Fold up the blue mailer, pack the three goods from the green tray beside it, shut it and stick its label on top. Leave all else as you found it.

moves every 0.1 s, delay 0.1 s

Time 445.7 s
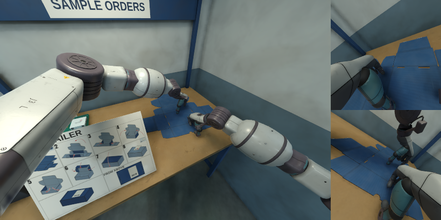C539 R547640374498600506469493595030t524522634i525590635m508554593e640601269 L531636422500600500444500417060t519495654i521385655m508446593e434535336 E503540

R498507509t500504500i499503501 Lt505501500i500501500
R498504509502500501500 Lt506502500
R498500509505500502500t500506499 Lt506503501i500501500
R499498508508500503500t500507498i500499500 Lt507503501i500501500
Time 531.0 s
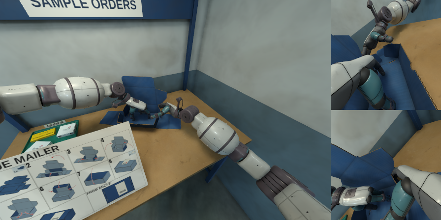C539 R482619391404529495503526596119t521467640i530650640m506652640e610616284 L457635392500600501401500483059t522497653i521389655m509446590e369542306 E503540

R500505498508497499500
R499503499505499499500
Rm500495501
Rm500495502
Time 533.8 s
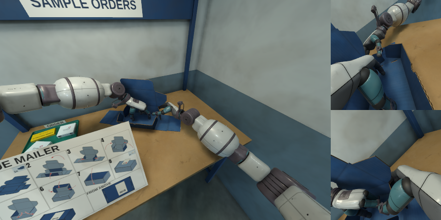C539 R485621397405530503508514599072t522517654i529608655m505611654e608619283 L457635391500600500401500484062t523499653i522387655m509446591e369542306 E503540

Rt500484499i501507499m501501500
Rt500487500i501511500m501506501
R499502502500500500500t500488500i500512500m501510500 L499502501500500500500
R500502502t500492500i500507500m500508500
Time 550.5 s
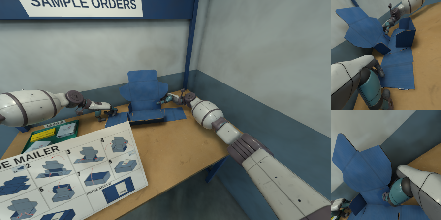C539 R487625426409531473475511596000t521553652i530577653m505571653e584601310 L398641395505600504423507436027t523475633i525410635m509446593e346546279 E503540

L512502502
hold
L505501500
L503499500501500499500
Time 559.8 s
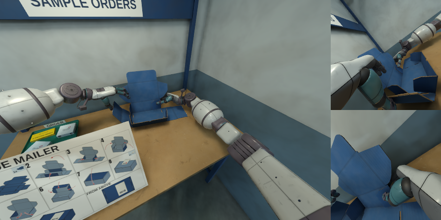C540 R487625426409531472474511596000t521554652i530577653m505572654e584601309 L421605394530589534431545444100t522502654i530382655m506382655e338554261 E503540

L447501491498500502500
L447500491498500502500
L451500492498500502500
L468500495
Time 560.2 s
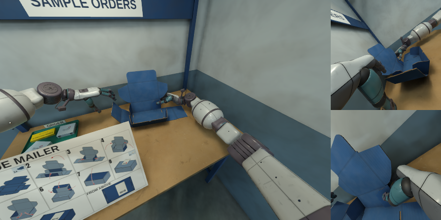C540 R487625426409531472475511596000t521554652i530577653m505572654e584601309 L399605390528591532429542443100t522503654i530382655m506382655e335552253 E503540

L488501498499500501500
L500501500
hold
hold
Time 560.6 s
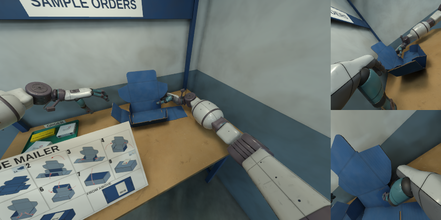C540 R487625426409531472474511596000t521554652i530577653m505572654e584601309 L394605389527591531429541443100t522503654i530382655m506382655e334552252 E503540

hold
Le500495502
hold
Le500492502
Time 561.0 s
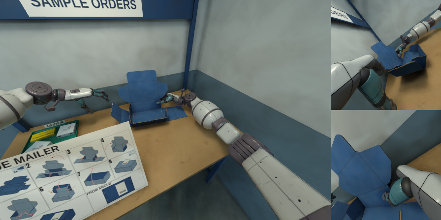C540 R487625426409531472475511596000t521554652i530577653m505572654e584601309 L394605389527591531429540443100t522503654i530382655m506382655e335551252 E503540

hold
Le499490500
hold
Le500491503
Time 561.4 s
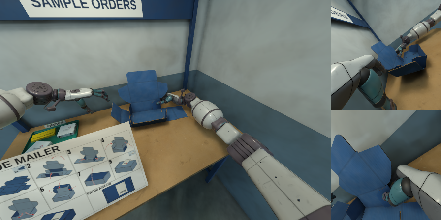C540 R487625426409531472475511596000t521554652i530577653m505572654e584601309 L394606389527591531429540442100t522503654i530382655m506382655e334547252 E503540

Rt498521491m501488495
Le500493501
hold
hold
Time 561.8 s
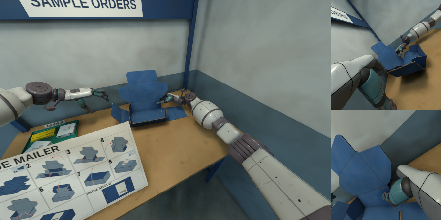C540 R487625426409531472475511596000t521553652i530577653m505571654e584601309 L394606389527591531429540442100t522503654i530382655m506382655e334545253 E503540

hold
L517494492499499501500
L534488483498498503500
L544483478497498504500
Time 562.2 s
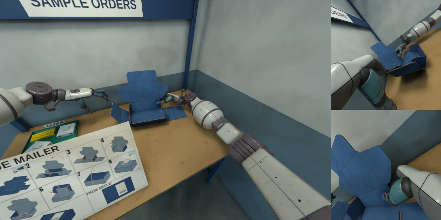C540 R487625426409531472475511596000t521553652i530577653m505571654e584601309 L398604387526592530429539441100t522503654i530382655m506382655e334544251 E503540

L544483478497498504500
L543484479497498504500
L543485479497498503500e500491501
L543485479496498503500e501489505
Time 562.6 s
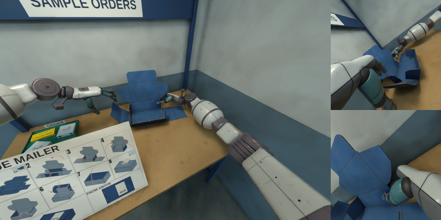C540 R487625426409531472474511596000t521553652i530577653m505571654e584601309 L415598379519594527429532437100t522503654i530382655m506382655e333541250 E503540

L544486480496498503500
L547491484495497504500
L550498490493496505500
L552507498490495506500
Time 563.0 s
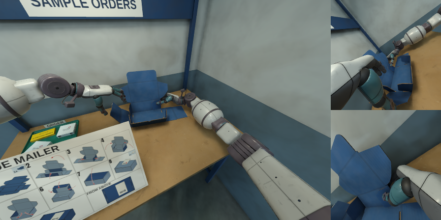C539 R487625426409531472474511596000t521553652i530577653m505571654e584601310 L434593371513597522430525433100t522503654i530382655m506382655e336537259 E503540

L552515505489493507500e526492556
Re501500500 L552519509488492507500e532491560
L550520510489492507500e536493559
L549520509489493507500e540495557
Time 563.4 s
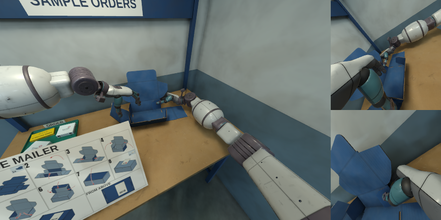C540 R487625426409531472474511596000t521553652i530577653m505571654e584600309 L454599372503600506436507424100t522503654i530382655m506382655e348534282 E503540

L545524508490493507500e542498553
L533527506493495504500e532503537
L518534504496497503500e521510523
L506536502e509514510
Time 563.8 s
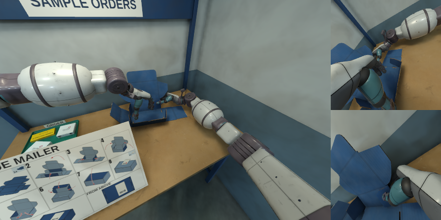C540 R487626426409531472475511596000t521553652i530577653m505571654e583601309 L470610375495600493443492419100t522502654i530382655m506382655e361536298 E503540

L501535501500500500500e503515504
L498530503e502513502
L498526506
L498521508
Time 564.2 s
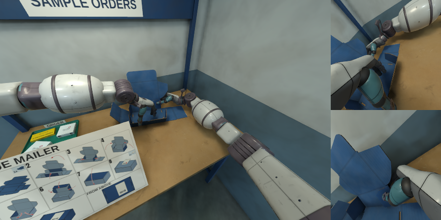C540 R487625426409531472475511596000t521553652i530577653m505571654e584601309 L471623376494600492443490418100t522502654i530382655m506382655e364541301 E503540

L498519508
L497518509
L498517508
L498511506
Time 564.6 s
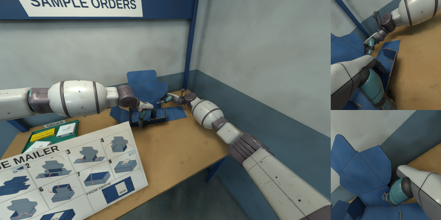C540 R487625426409531472475511596000t521553652i530577653m505571654e584601309 L470631380494600492443491418101t522503654i530382655m506382655e365545302 E503540

Lt499499499
Rt497521491i499484494m501488494
hold
hold
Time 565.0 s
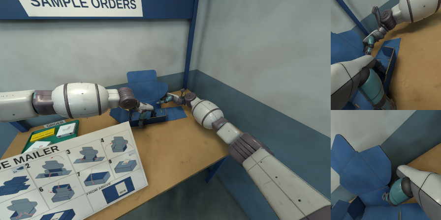C540 R487625426409531472475511596000t521553652i530576652m505571654e584601309 L470633381495600493443491418100t521502653i530382655m506382655e365545302 E503540

L500503500
L500505500
L500506500t500501501
L500507500500501500500e501500501
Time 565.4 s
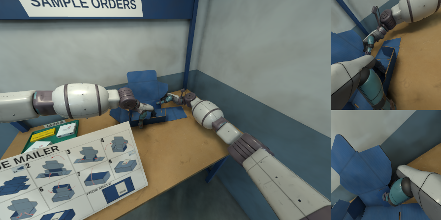C540 R487625426409531472475511596000t521553652i529576652m505571654e584601309 L470634381495600493443491418100t521502653i530382655m506382654e365546302 E503540

L498507500499504500500e501498501
L496507501498507501500
L495506502498509501500t500499500
L495506502498510501500m500498501
